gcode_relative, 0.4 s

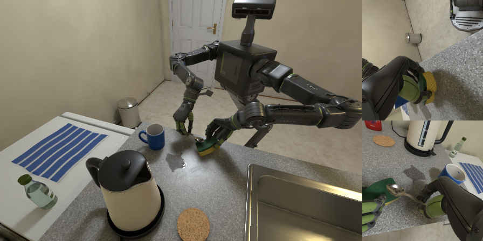R 476 224 49, -9 27 -96, 96 29 -1, 6, tips 15 37 124, 24 57 125, 6 58 125, -10 42 57, -22 41 52. L 396 321 43, 60 1 -80, 27 94 22, 35, tips 15 -18 125, 21 -68 126, 4 -67 126, -13 -59 121, -27 -60 109. Camera 738 718 559, -33 -71 -62, -91 42 0

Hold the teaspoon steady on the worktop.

T1 G91 G1 X-2.5 Y8.6 Z-17.0 A4.4 B0.9 C4.8 S0.0
T2 G91 G1 X-0.5 Y-5.8 Z0.5 A1.3 B0.8 C0.2 S19.2
